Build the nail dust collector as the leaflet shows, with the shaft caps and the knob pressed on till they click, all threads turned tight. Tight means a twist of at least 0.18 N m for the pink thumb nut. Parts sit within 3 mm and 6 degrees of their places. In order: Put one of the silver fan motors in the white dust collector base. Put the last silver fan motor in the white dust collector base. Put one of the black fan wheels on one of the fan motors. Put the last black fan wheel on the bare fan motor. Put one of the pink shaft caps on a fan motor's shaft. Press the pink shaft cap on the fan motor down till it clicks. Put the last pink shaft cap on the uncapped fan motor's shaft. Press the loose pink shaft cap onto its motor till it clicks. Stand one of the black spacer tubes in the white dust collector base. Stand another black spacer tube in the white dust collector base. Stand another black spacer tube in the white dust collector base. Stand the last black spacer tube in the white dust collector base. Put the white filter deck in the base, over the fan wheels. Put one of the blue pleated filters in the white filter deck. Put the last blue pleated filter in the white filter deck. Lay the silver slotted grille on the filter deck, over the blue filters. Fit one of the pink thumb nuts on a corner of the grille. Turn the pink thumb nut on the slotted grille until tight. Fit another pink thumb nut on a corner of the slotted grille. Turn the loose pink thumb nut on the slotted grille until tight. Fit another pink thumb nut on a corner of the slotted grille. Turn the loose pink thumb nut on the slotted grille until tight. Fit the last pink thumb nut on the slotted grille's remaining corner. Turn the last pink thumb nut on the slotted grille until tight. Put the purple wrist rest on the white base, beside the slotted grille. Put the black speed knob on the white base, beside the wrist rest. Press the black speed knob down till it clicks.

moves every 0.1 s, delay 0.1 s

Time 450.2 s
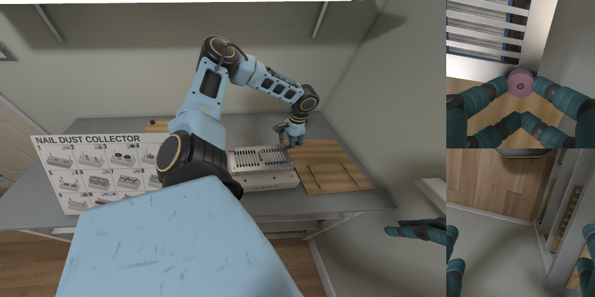C549 R585576252500600500470500595112t519434631i519566631m481566631r481434631e586532176 L570620362508600501483500599017t519516630i519483631m481496626r481506626e494536355 E572549

L495498488500572499500
L494498490500569499500
L495498493500550499500
L496499495501528500500
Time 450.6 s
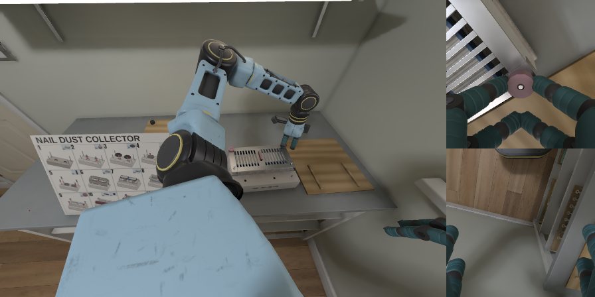C549 R585576252500600500470500595112t519434631i519566631m481566631r481434631e586532176 L569620358507600494566500575017t520516630i519483631m481496626r481506626e493539355 E572549

L498499497
hold
L499499498500502500500
hold
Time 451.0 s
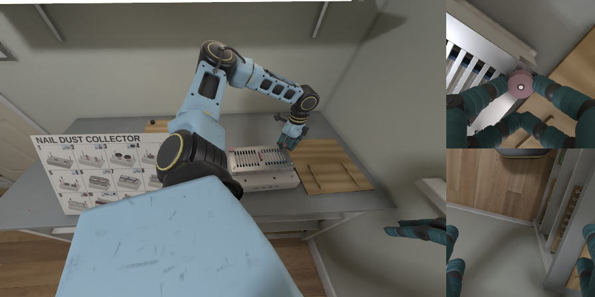C549 R586576252500600500470500595112t519434631i519566631m481566631r481434631e586532176 L568620357506600494576500564017t520516630i519483631m481496626r481506626e493539355 E572549

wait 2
Lt499487495i501522490m500513493r500487493
Lt499500500i500499500m500501500r500501500
Lt500502500i500498500m500498500r500502500
Lt500504500i500496500m500496500r500504500
Lt500506500i500494500m500489501r500509501
